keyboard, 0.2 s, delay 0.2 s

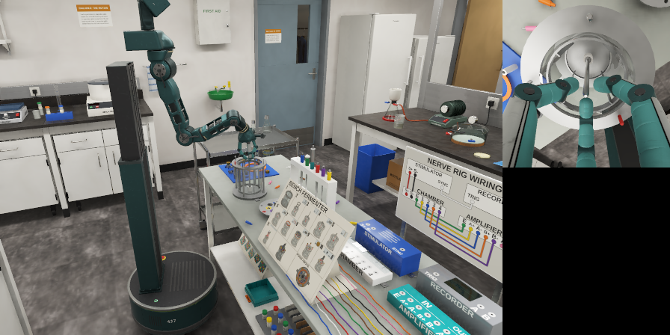R -24 666 1754, 9 100 0, -77 7 -64, 22, tips 0 -19 152, 17 10 153, -17 10 152. Base. Camera 875, -1 38 92, 100 2 0

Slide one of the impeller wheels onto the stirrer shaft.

> a12 r3 w29 q4
